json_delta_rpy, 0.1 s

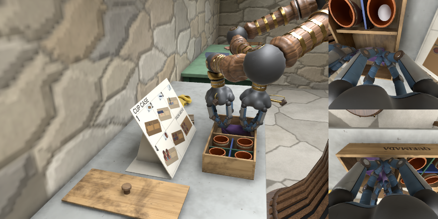R 393 191 87, 15 0 -99, 70 71 10, 2, tips 0 -11 178, 13 2 178, 1 11 180, -13 -4 178. L 505 192 88, -15 0 -99, 70 71 -11, 1, tips 0 8 178, 16 0 179, 0 -13 179, -14 1 177. Base. Camera 394 1338 624, 30 -88 -38, -95 -31 -3

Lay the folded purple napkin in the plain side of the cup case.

{"right": {"position": {"x": -0.1, "y": 0.5, "z": 0.3}, "grip": 0.12, "thumb": {"thumb_x": 0.0, "thumb_y": -1.7, "thumb_z": -0.2}, "index": {"index_x": 1.9, "index_y": 0.0, "index_z": 0.4}, "middle": {"middle_x": -0.2, "middle_y": 2.5, "middle_z": -0.4}, "ring": {"ring_x": -1.9, "ring_y": 0.6, "ring_z": 0.4}}, "left": {"grip": 0.12, "thumb": {"thumb_x": 0.0, "thumb_y": 2.7, "thumb_z": -0.1}, "index": {"index_x": 1.5, "index_y": 0.4, "index_z": 0.0}, "middle": {"middle_x": -0.1, "middle_y": -2.2, "middle_z": 0.3}, "ring": {"ring_x": -1.8, "ring_y": -0.1, "ring_z": 0.2}}}
